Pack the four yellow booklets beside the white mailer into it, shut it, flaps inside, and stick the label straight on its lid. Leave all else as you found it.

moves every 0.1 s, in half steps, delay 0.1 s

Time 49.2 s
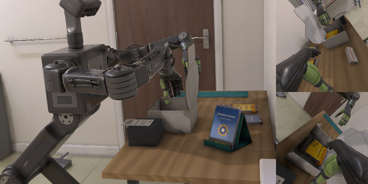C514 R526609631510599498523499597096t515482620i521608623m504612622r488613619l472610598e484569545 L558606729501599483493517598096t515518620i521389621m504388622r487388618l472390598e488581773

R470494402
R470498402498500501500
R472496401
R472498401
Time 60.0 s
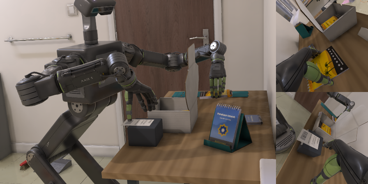C514 R494607585509599495548500588096t515482620i521607623m504612623r488613619l472610598e409574563 L579621707501600500525500597096t521502626i521390622m503392625r487393621l472390598e537592784

L406476541
L404476530
L402474518
L403472496499500498500
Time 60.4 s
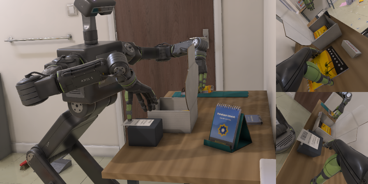C514 R494607585509599495548500588096t515482620i521607623m504612623r488613619l472610598e409574563 L559616715501600500525500597096t521502626i521390622m503392625r487393621l472390598e525576800

L409472474
L421474449498500497500
L439478427e550582459
L456482412496502498500e577612418
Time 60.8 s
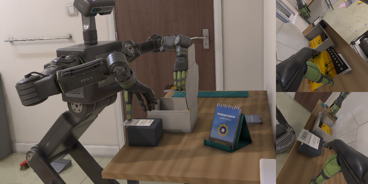C514 R494607585509599495548500588096t515482620i521607623m504612623r488613619l472610598e409574563 L540611707504600500525499597096t521502626i521390622m503392625r487393621l472390598e526578798

L470484404498502497500e586598390
L472486401498500497500
L471484399498500497500
L470486402497502495500
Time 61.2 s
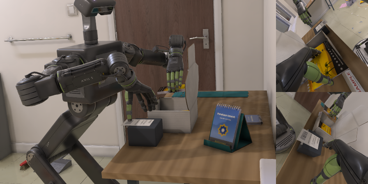C514 R494607584509600495548500588096t515482620i521607623m504612623r488613619l472610598e410574563 L533608686506600498526500597096t521502626i521390622m503392625r487393621l472390598e544595772

L471486403499502494500
L474488404499500494500
L477494409496502493500
L484502433496502493500
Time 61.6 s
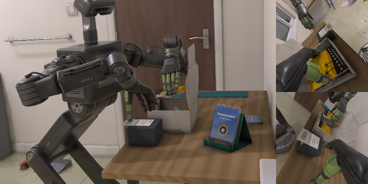C514 R494607584509599495548500588096t515482620i521607623m504612623r488613619l472610598e409574563 L529605667509600498527499596096t521502626i521390622m503392625r487393621l472390598e551597752

L490508459
L495506484
L499502498
L499500503497500499500
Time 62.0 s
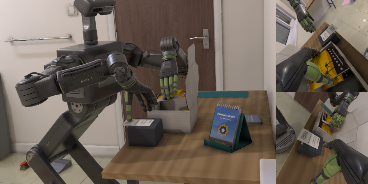C514 R494607584509599495548500588096t515482620i521607623m504612623r488613619l472610598e409574563 L526607656512599497528499596096t521502626i521390622m503392625r487393621l472390598e552597740

L499498503
hold
hold
hold
hold
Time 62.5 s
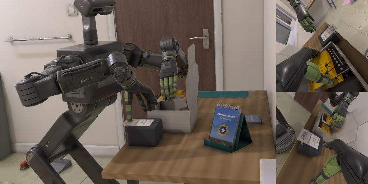C514 R494607584509599495548500588096t515482620i521607623m504612623r488613619l472610598e409574563 L526607656513599496528500596096t521502626i521390622m503392625r487393621l472390598e552598740

L500498504
hold
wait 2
L508502502500504500500
L515508503501508502500
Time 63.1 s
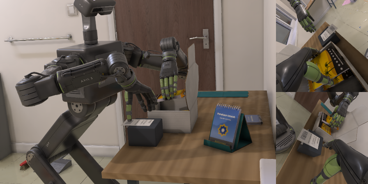C514 R494607584509599495548500588096t515482620i521607623m504612623r488613619l472610598e409574563 L527607656513599496528500596096t521502626i521390622m503392625r487393621l472390598e552598741

L515526503501508502500
L513542502501508502500
L508554502
L504556502
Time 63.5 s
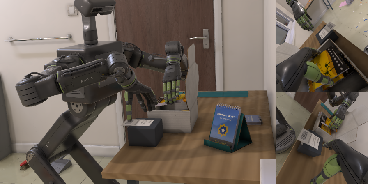C514 R494607584509599495548500588096t515482620i521607623m504612623r488613619l472610598e409574563 L530613656511599496533500594096t521502626i521390622m503392625r487393621l472390598e551601744

L504546502
L505534501
L504520500
L503510501
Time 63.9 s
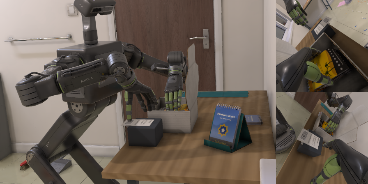C514 R494607584509599495548500588096t515482620i521607623m504612623r488613619l472610598e409574563 L531624656511599496534500594096t521502626i521390622m503392625r487393621l472390598e548606747

hold
L499500503
hold
hold
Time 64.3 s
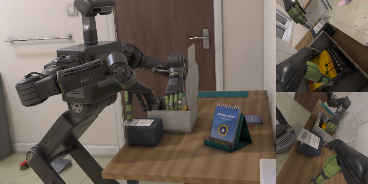C514 R494607584509599495548500588096t515482620i521607623m504612623r488613619l472610598e409574563 L532625656511599496534500594096t522502626i522390622m503392625r487393621l472390598e547607747

Ri501506497
Rt517511504i501509496m500502500
Rt546538500i503523487m500514497r499506497l499501499
Rt559570483i504526483m500525492r497514493l496505496
Rt539590462i505529475m500530487r496522488l492507494
